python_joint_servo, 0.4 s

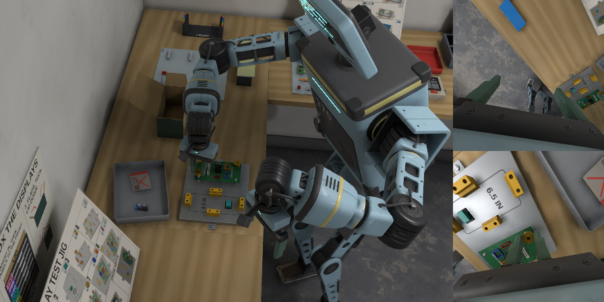R joints 98 26 -88 92 -102 87 17, 508 -104 62, 0 0 -100, 75 -66 0, 24. L joints 128 55 -88 89 100 -106 45, 512 361 306, 0 0 -100, 17 -98 0, 110. Torso joints 448. Base. Camera 958 1077 1430, -30 -64 -71, -93 38 5
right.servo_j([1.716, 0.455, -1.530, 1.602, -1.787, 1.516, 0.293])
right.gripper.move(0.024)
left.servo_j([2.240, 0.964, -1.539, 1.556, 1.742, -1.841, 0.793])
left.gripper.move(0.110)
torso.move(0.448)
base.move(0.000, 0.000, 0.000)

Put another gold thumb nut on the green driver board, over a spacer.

right.servo_j([1.703, 0.453, -1.536, 1.592, -1.799, 1.501, 0.288])
right.gripper.move(0.000)
left.servo_j([2.240, 0.963, -1.539, 1.555, 1.742, -1.841, 0.792])
